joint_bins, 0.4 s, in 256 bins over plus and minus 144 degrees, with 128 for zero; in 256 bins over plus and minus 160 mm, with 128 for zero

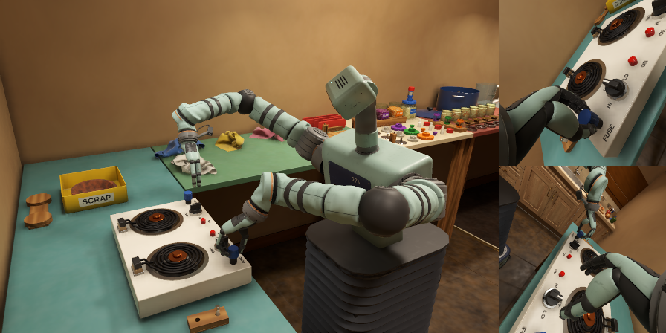R joints 124 86 -105 93 164 -75 -35, 527 -265 184, 0 1 -100, 25 97 1, 70, tips 12 -2 105, 20 81 106, 6 80 105. L joints 113 53 -88 112 89 -76 97, 533 34 100, -1 0 -100, -96 29 1, 20, tips 12 -23 104, 21 -56 105, 6 -56 105. Torso joints 167. Base. Camera 872 780 663, -42 -82 -37, -89 45 1

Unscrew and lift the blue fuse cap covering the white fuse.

128 128 128 128 128 128 128 223 128 128 128 128 128 128 128 128 128 140 114 116 118 149 108 174 17 128 127 127 128 128 128 128 128 128 128 128 128 128
